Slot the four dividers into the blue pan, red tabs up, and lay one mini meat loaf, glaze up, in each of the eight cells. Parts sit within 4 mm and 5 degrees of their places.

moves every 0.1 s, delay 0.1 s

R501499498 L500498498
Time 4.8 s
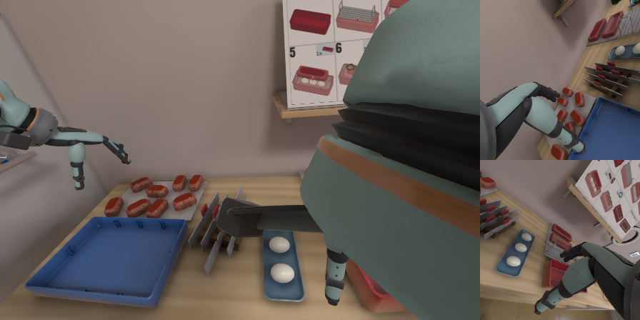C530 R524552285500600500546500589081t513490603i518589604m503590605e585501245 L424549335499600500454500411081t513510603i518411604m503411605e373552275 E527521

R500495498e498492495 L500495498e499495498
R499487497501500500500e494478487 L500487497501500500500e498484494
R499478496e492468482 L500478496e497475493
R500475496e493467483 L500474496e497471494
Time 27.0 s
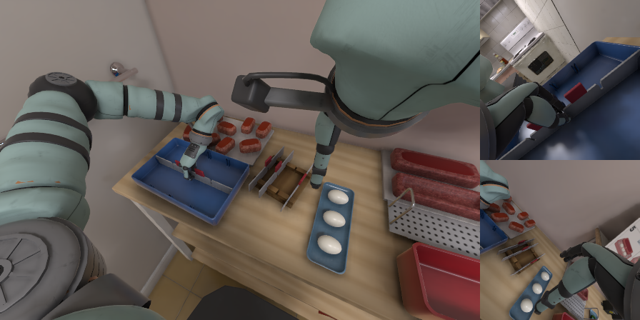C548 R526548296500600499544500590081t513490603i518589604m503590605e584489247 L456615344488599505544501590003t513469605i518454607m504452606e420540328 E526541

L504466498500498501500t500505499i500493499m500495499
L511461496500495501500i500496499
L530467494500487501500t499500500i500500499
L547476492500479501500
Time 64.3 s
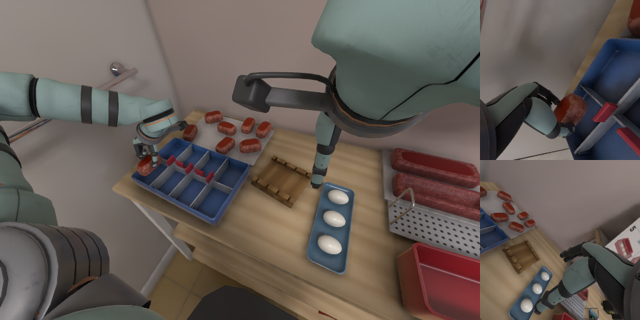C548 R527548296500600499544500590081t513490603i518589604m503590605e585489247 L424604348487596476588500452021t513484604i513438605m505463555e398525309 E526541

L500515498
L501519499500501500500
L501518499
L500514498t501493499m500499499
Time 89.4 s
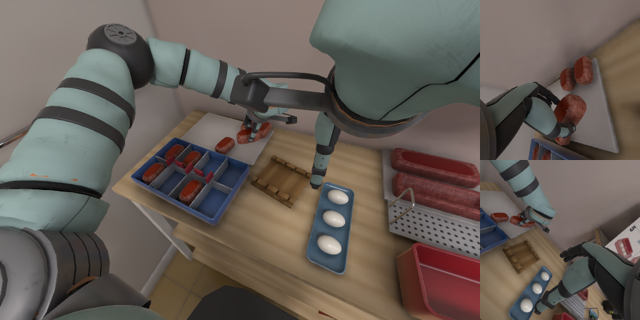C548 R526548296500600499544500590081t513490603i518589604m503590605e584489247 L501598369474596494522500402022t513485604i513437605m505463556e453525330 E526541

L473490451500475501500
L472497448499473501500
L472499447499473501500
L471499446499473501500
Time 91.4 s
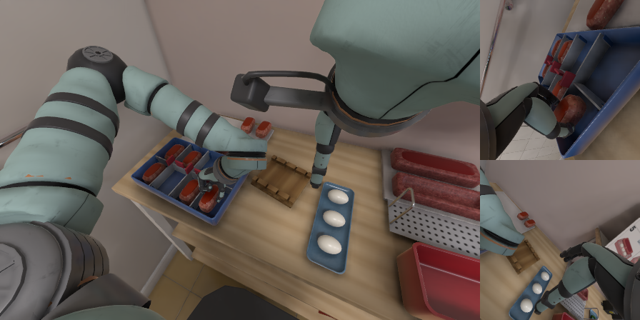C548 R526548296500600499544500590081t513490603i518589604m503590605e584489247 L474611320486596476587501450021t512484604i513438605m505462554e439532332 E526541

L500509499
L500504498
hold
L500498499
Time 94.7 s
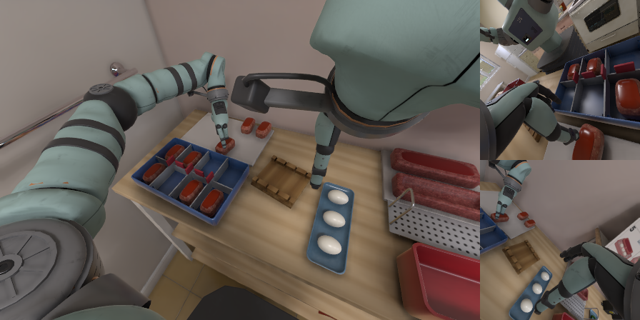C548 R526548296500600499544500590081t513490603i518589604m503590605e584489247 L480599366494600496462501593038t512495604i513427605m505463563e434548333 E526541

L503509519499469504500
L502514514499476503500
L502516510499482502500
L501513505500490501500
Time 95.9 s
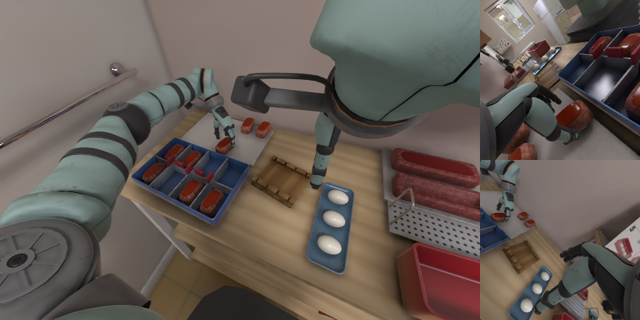C548 R526548296500600499544500590081t513490603i518589604m503590605e584489247 L481611375491599489423500564036t512494604i513428605m505463563e437558333 E526541

L501507498t500488500i500512500
Lt500499500i500501500
Lt501496499i501503499m500500498
Lm500500497
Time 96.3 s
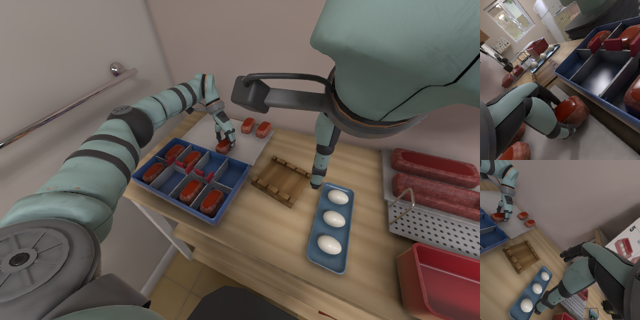C548 R526548296500600499544500590081t513490603i518589604m503590605e584489247 L481614375491599490423500564026t512488604i512435606m505463562e438560332 E526541

L500498498t501492499i501507499
L500492498t500493500m500500497
L500483498
L500471497m500500497
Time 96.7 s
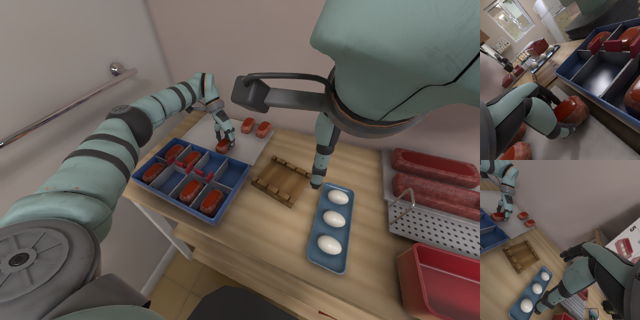C548 R526548296500600499544500590081t513490603i518589604m503590605e584489247 L481611375491599489423500564023t513486604i513437605m505463558e437559332 E526541

L497462495
L485461483500498500500t500492499i500507499m500500497
L471466471500496500500
L459479462500494500500
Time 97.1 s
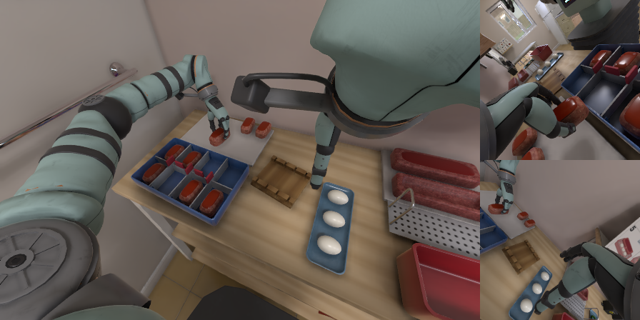C548 R526548296500600499544501590081t513490603i518589604m503590605e584489247 L476598370491599490422499562022t513485604i513437605m505463556e429553331 E526541

L453492456499493500500
L452497454499494500500
L454499454499494500500
L457502457499494500500
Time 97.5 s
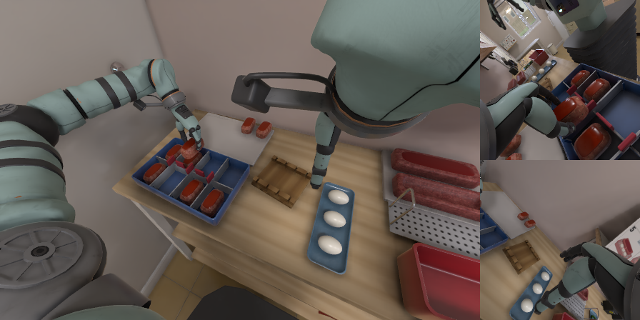C548 R526548296500600499544500590081t513490603i518589604m503590605e585489247 L457595352492599490416499555021t512484604i512438605m505463555e402548317 E526541

L461506462499495500500
L473514473499496500500
L485520485
L494516494499499500500
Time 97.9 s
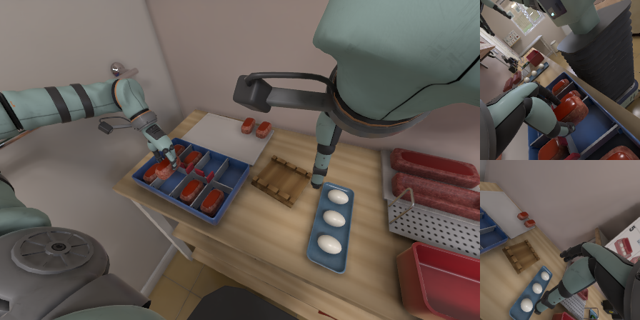C548 R527548296500600500544500590081t513490603i518589604m503590605e585490247 L442600339493599489413500549021t512484604i512438605m505463555e388536302 E526541

L498509497
hold
hold
hold
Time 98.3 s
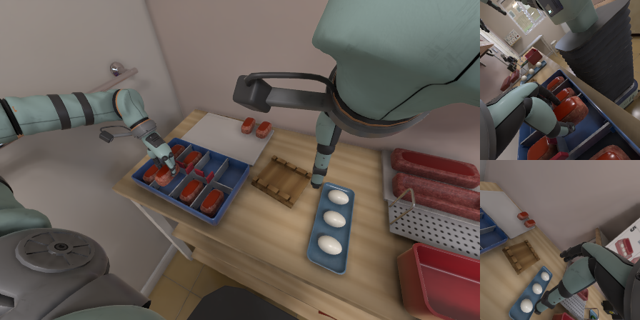C548 R527548296500600499544500590081t513490603i518589604m503590605e585489247 L441604338493599488412500548020t512484604i512438605m505463555e387536300 E526541

L501498499
L501500499
L501507500
L501514500
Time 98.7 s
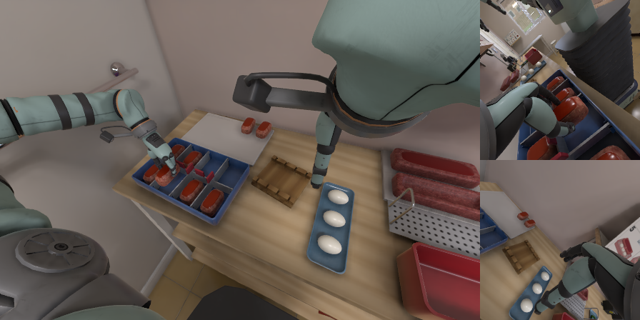C548 R527548296500600499544500590081t513490603i518589604m503590605e585490247 L441605338493599488412500548020t512484604i512438605m505463555e387537301 E526541

L501518499
L501518499
L500514498
L500509498
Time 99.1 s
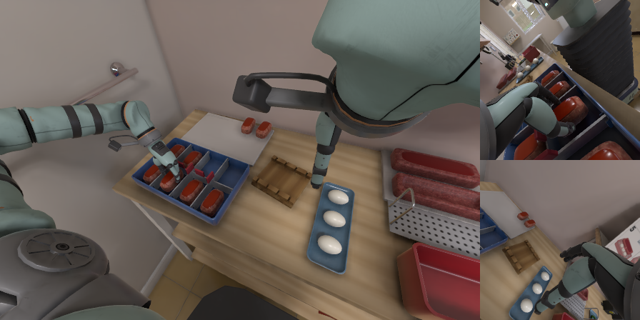C548 R527548296500600499544500590081t513490603i518589604m503590605e585489247 L441614338493599488412500548020t512484604i512438605m505463555e388542303 E526541

hold
L501499499
hold
hold
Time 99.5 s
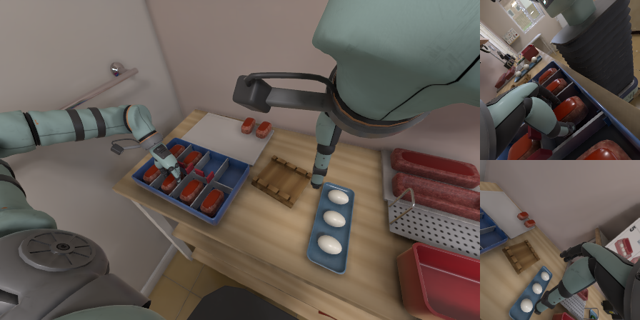C548 R527548296500600499544500590081t513490603i518589604m503590605e585489247 L442615338493599488412500548020t512484604i512438605m505463555e388543303 E526541

L500499499t501496499i501504499m500499499
L500500499t500499500i500501500m500499500
Lt500501500i500499500m500501500
L501497498t500501500i500499500m500501501
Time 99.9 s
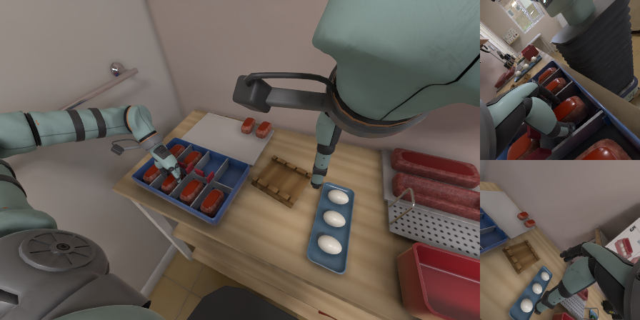C548 R527548296500600499544500590081t513490603i518589604m503590605e585489247 L441616339493599488412500548022t513484604i513437605m505463554e388543303 E526541

L501487498t500502500i500498500
L501476499t500502500i500497500
L505466503501500500500t500506500i500494500m500500501
L511461509502499499500t500509500i500491500m500500504
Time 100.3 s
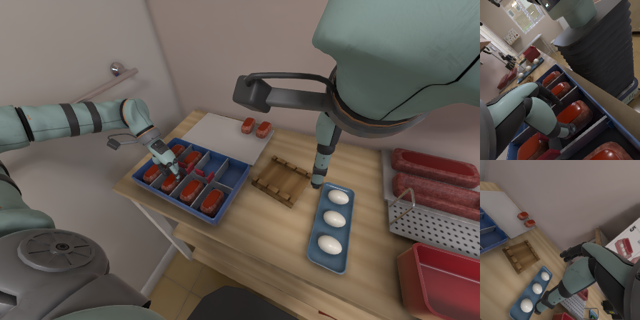C548 R527548296500600499544500590081t513490603i518589604m503590605e585489247 L442609339493599488412500548025t512486604i513435605m505464555e388540302 E526541

L524468523505499497500m500500505
L536481536508499495500m500500505
L542491543510498495500
L543497544511497495500m500500502
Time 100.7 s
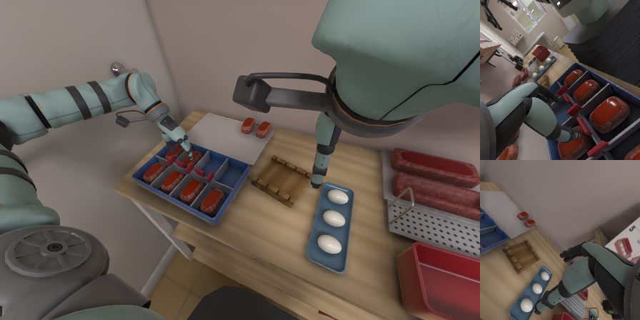C548 R527548296500600499544500590081t513490603i518589604m503590605e585490247 L456598354499600499411500546037t512495604i513427605m505464561e394546311 E526541

L544498544511497494500
L544498543512498494500
L544499543512498495500
L544500544512498495500
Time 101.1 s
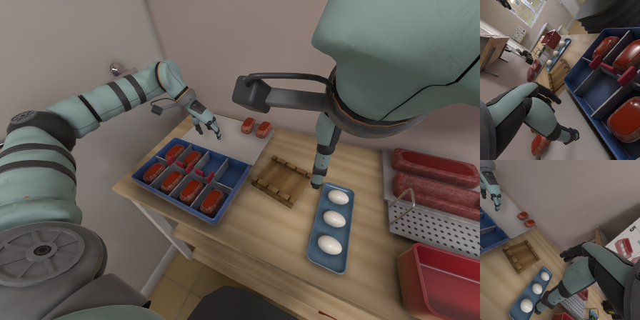C548 R527548296500600499544500590081t513490603i518589604m503590605e585489247 L476597374507599514410500544037t512495604i513427605m505464562e409554323 E526541

L545500544512497495500
L544501543512497495500
L541505541511498496500
L537510536511498496500
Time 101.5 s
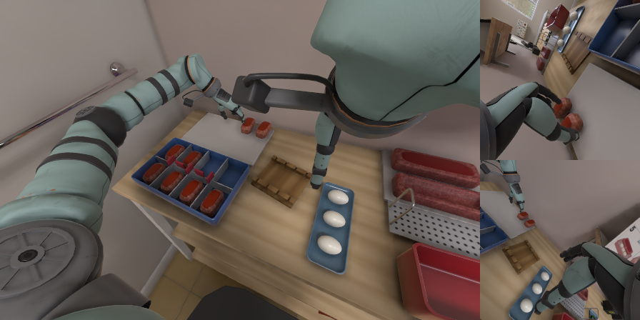C548 R526548296500600499544500590081t513490603i518589604m503590605e584489247 L492598392513595528409501541037t512495604i513427605m505464562e424558329 E526541

L527517525508498497500
L515522514505499499500
L507517506504499500500
L502510501
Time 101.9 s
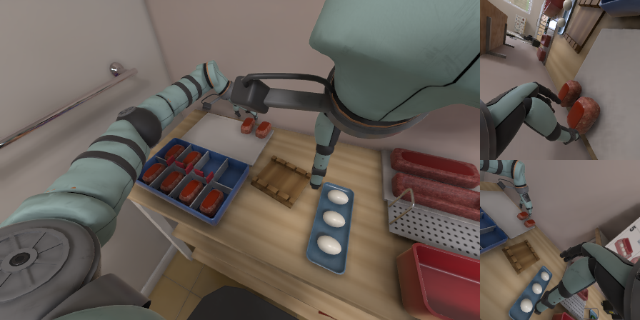C548 R526548296500600499544500590081t513490603i518589604m503590605e584489247 L502606402516592536408500540037t512495604i513427605m505464562e442561333 E526541

L500503499501500500500
hold
hold
hold
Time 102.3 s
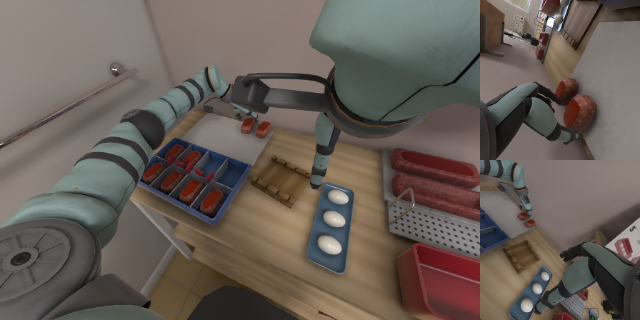C548 R526548296500600499544500590081t513490603i518589604m503590605e584489247 L502608403516591537408500539037t512495604i513427605m505464562e443563333 E526541

hold
L500498497
hold
hold
hold
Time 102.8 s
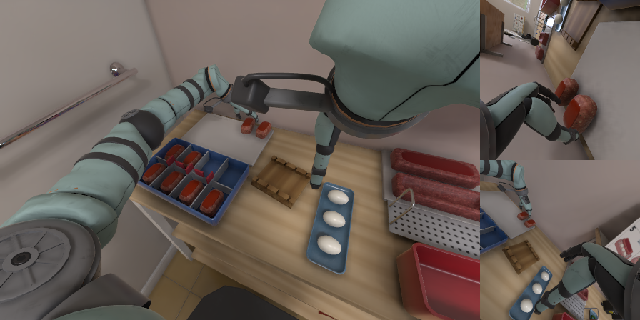C548 R526548296500600499544500590081t513490603i518589604m503590605e584489247 L502608402516591537408500539037t512495604i513427605m505464562e443563333 E526541

L501509497t500494500i500507500
L501518497t500489500i500512500
L500515498500500499500t500488500i500513500
L500507498t500490500i500505500
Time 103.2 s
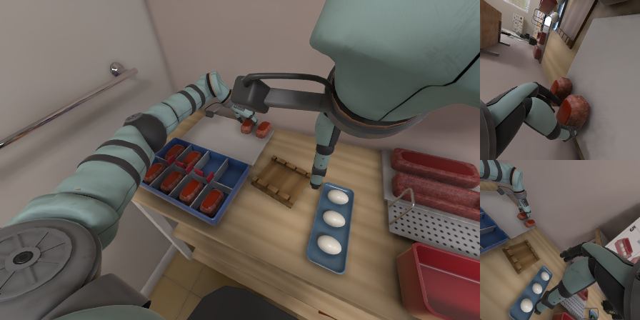C548 R526548296500600499544500590081t513490603i518589604m503590605e584489247 L503613402516591537408500539027t512488604i512435605m505464562e444565332 E526541

Lt501501500
Lt501497499i501506499m500500499
Li501507499m500500497
L500498498t501493499i501508499
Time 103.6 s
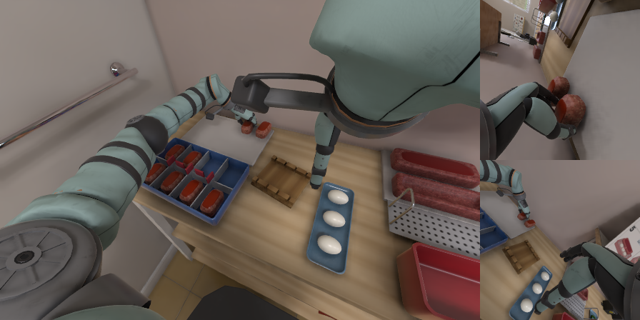C548 R526548296500600499544500590081t513490603i518589604m503590605e584489247 L503614402517591537408501539025t512488604i512437605m505464561e444566332 E526541

L500492498m500500497
L500484498t501493500m500500497
L500473498
L498464495m500500497
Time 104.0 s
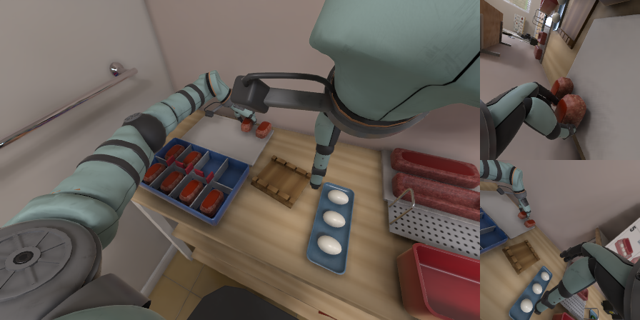C548 R526548296500600499544500590081t513490603i518589604m503590605e584489247 L503610402516591537408500539023t513487604i513438605m505464557e443565332 E526541

L492461483500501500500
L483464470
L474477458500502500500
L469490450500503500500m500499499
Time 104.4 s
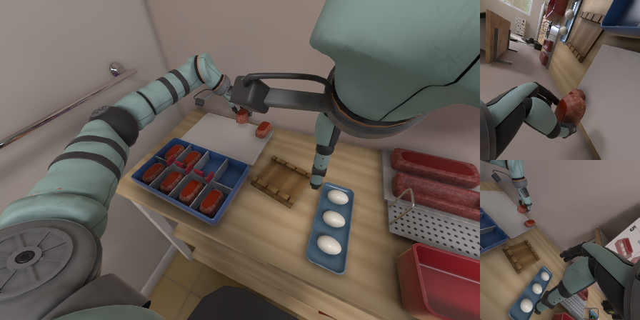C548 R526548296500600499544500590081t513490603i518589604m503590605e584489247 L497595393517591538408500540022t513486605i513439605m505464555e430559331 E526541

L468497447499503500500t500493499i501507499
L469499447499503500500
L469499448499504500500
L469499449499504500500
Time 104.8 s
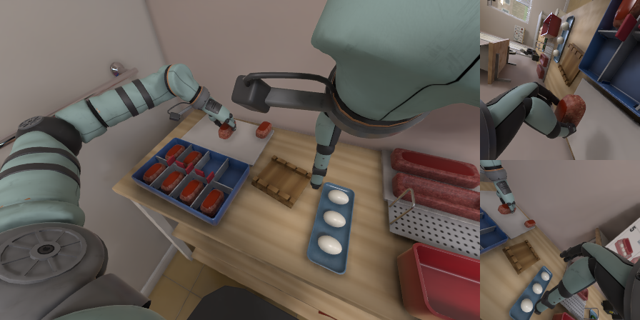C548 R527548296500600499544500590081t513490603i518589604m503590605e585489247 L482595369518591537410500545022t513485604i513439605m505463554e400554316 E526541

L471503451499503500500
L474508456499502500500
L482515470499502500500
L491520484
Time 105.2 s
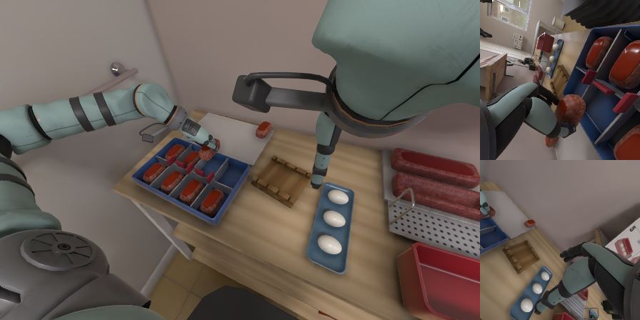C548 R527548296500600499544500590081t513490603i518589604m503590605e585489247 L472598352519591537412500547021t513485604i513440605m505463554e389546305 E526541

L497516494
L500508498
hold
hold
